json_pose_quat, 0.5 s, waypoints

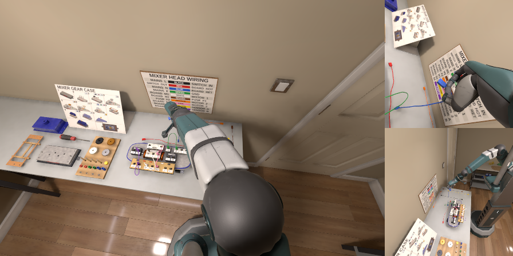R -74 692 328, 11 26 -96, -38 90 20, 0, tips 17 39 107, 19 51 108, 7 45 63. Base. Head 82 58. Camera -51 242 930, 7 52 -85, 99 -14 0
{"arm": {"position": [-0.074, 0.692, 0.328], "rotation": [0.079, -0.184, 0.972, 0.120], "gripper": 0.000, "thumb": [0.017, 0.039, 0.107], "index": [0.019, 0.051, 0.108], "middle": [0.007, 0.045, 0.063]}, "base": [0.000, 0.000, 0.000], "head": [1.432, 1.014]}

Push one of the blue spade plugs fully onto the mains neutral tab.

{"arm": {"position": [-0.067, 0.719, 0.327], "rotation": [0.079, -0.177, 0.974, 0.119], "thumb": [0.020, 0.053, 0.098], "index": [0.022, 0.038, 0.098]}}
